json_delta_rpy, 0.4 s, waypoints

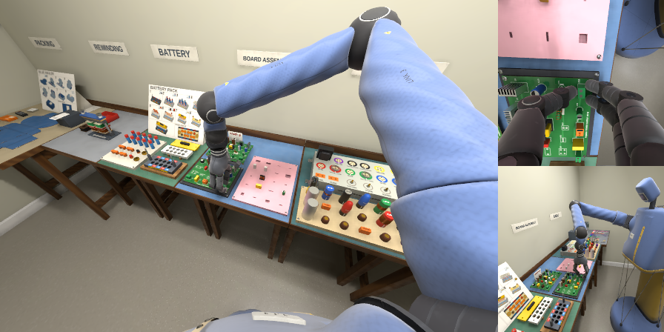R 629 40 859, -2 1 -100, -88 47 2, 14, tips 0 -18 176, 15 17 177, -15 19 178. Base. Head -7 43. Camera 139 -14 1424, 72 -9 -68, -12 -99 0

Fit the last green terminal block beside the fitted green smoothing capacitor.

{"arm": {"position": {"x": -0.1, "y": -2.9, "z": 12.7}, "grip": 0.12, "thumb": {"thumb_x": 0.0, "thumb_y": -1.6, "thumb_z": 0.0}, "index": {"index_x": 0.0, "index_y": 4.2, "index_z": 0.9}}, "head": {"pan": 0.1, "tilt": 0.0}}
